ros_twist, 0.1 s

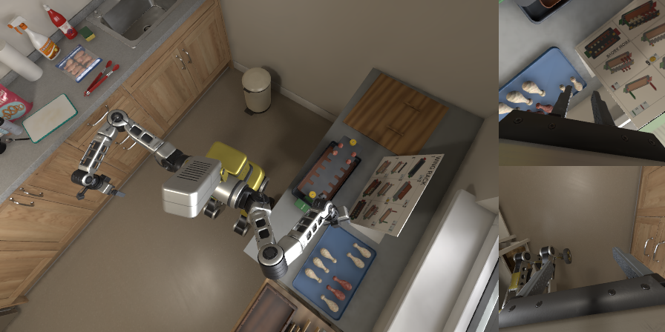R 308 -458 178, 0 0 -100, 0 -100 0, 110. L -66 578 180, -9 58 -81, -56 64 53, 37. Base. Camera 174 359 1281, -24 -23 -94, -48 87 -9

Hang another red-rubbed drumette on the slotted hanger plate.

right_twist: {linear: {x: 0.000, y: 0.000, z: 0.000}, angular: {x: 0.00, y: 0.00, z: 0.00}}
right_gripper: {position: 0.110}
left_twist: {linear: {x: 0.235, y: 0.087, z: -0.090}, angular: {x: 0.15, y: -0.63, z: 0.68}}
left_gripper: {position: 0.037}
cmd_vel: {linear: {x: 0.000, y: 0.000}, angular: {z: 0.00}}
